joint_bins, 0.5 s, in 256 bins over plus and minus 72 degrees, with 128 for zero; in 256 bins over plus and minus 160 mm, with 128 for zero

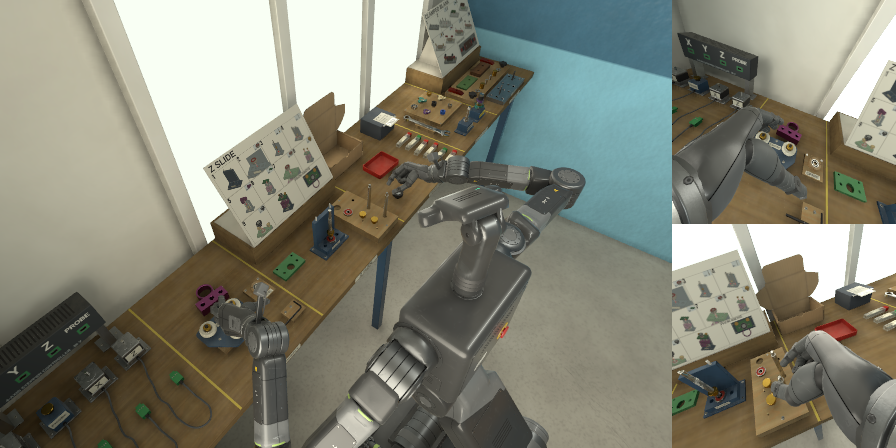R joints 105 99 -103 129 -115 34 -90, 434 -329 177, 39 67 -64, 87 -50 0, 15, tips 15 26 124, 15 68 126, 7 43 74, -10 40 66, -21 39 59. L joints 12 62 13 137 52 -76 95, 439 301 215, 49 -59 -64, -77 -64 0, 96, tips 15 12 123, 21 -106 124, 4 -106 125, -13 -107 122, -28 -104 102. Torso joints 280. Base. Camera -134 552 1145, 46 -48 -74, -74 -67 -2

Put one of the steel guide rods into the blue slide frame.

123 125 109 113 150 103 90 40 128 128 128 128 128 128 128 128 128 128 128 128 128 128 128 128 128 128 128 128 128 128 255 128 128 128 128 128 128 128 128 128 128 128 128 128 128 128 128 128 128 128
